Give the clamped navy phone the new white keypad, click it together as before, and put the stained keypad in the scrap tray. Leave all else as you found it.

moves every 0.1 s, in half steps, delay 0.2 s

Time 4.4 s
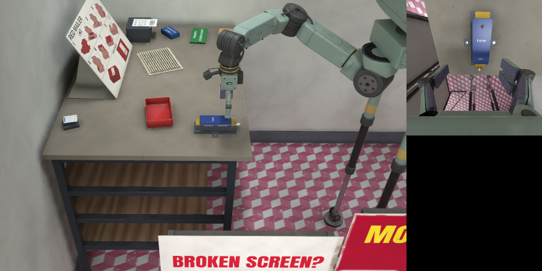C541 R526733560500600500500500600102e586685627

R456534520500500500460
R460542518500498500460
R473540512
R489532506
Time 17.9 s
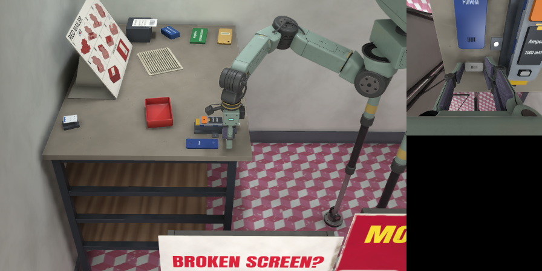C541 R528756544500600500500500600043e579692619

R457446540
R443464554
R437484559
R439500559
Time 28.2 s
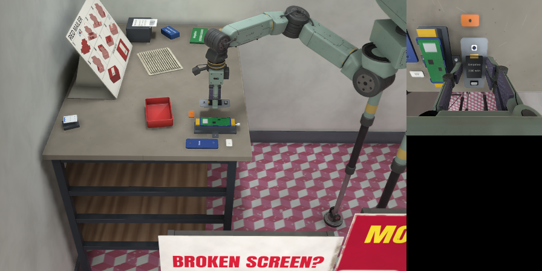C541 R517750589500600500500500600048e592694639

R500528502
R500514500
R500506500
R500504500500500500510
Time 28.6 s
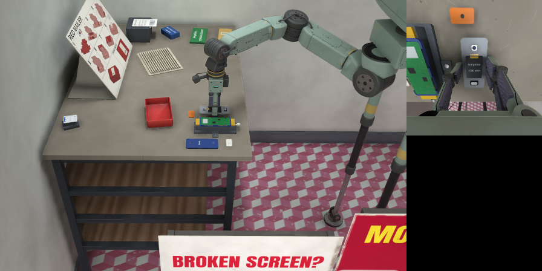C541 R517757590500600500500500600048e592697640

R500502500500500500505
hold
hold
hold
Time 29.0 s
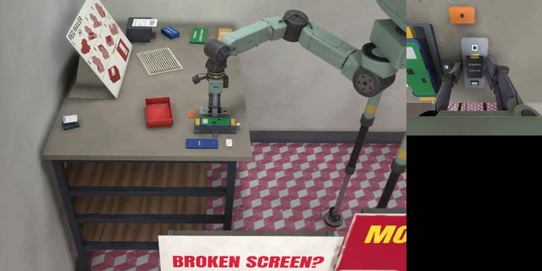C541 R517758590500600500500500600053e592697640

hold
R500488500
R500476498500500500492
R499460494501500504500
R496448486503500508500
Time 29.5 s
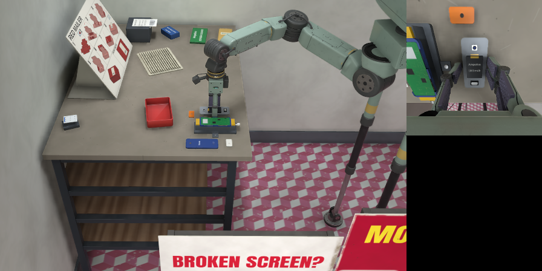C541 R517756590500600500500500600053e592696640

R489448467504500514500
R485458448505498520500
R481476436507498523500
R481488432507500525500
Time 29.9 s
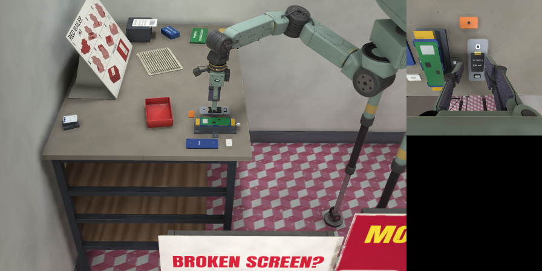C541 R515745583490599503500497600045e592690638

R481500436505500524500
R483506438505498520500
R487512447504498512500
R489518461501500506500
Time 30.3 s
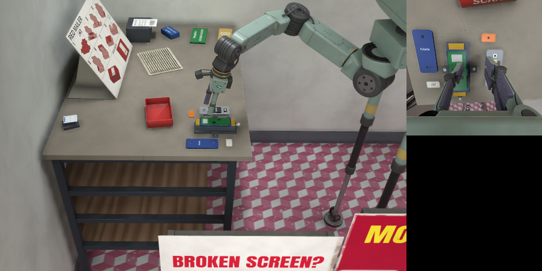C541 R512744571475597507500493600045e588687631

R493520479
R499518492500500502500
R500508500
hold
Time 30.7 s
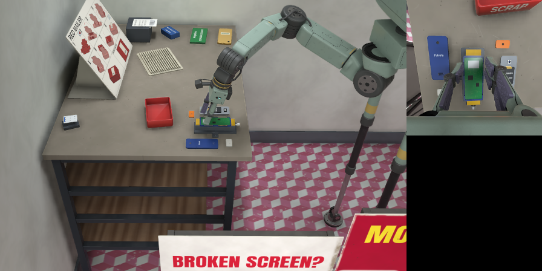C541 R510748564471595508501492600045e586688628

hold
hold
hold
hold
hold
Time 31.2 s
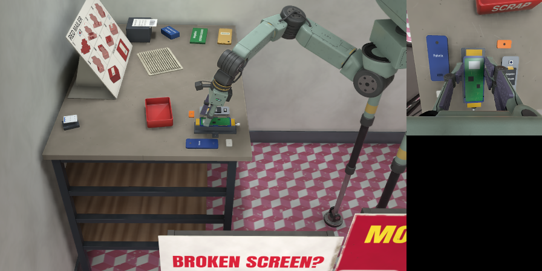C541 R510748564471595508500492600045e586688628

R500502500497500496500
R500506502497500494500
R500508502
R500506500
R500506500
R500506500
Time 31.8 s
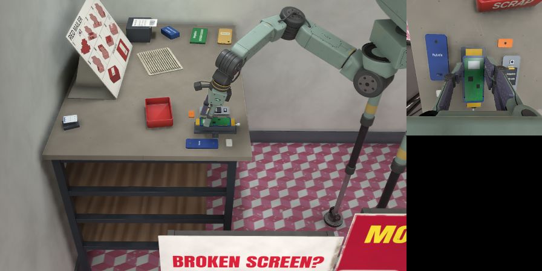C541 R510750564473596507500493600045e585689628

hold
hold
R500502500
R500498500
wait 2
R500500500500500500495
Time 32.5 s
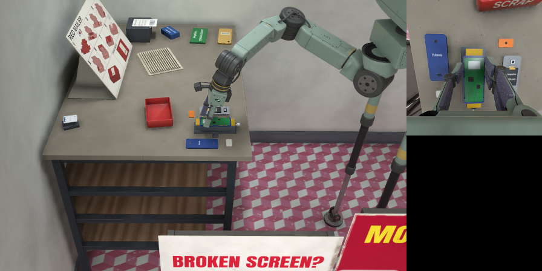C541 R510750564473596507500493600045e585689628

hold
hold
hold
hold
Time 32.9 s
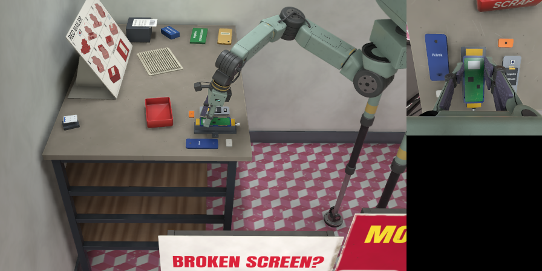C541 R510750564473596507500493600042e585689628

hold
R500498500
R500496500
R500492500
R501486504
R500480518
R499480536
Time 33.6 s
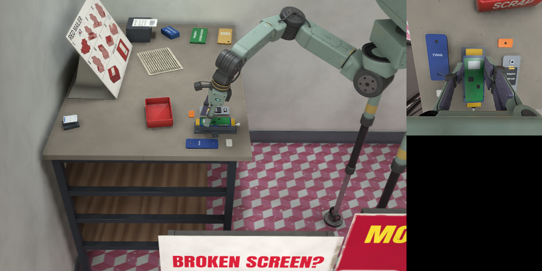C541 R510748564473596507500493600042e586688628

R500486559
R500492577
R501504583
R501518579
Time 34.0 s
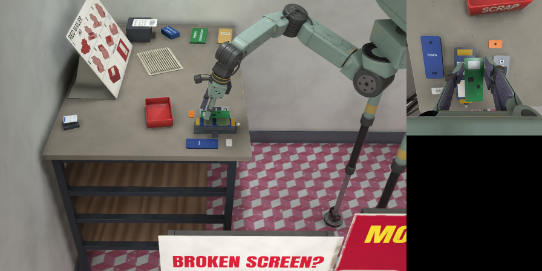C541 R510745574473596507500493600042e591687635

R500532559
R501538538
R500536518
R499528508
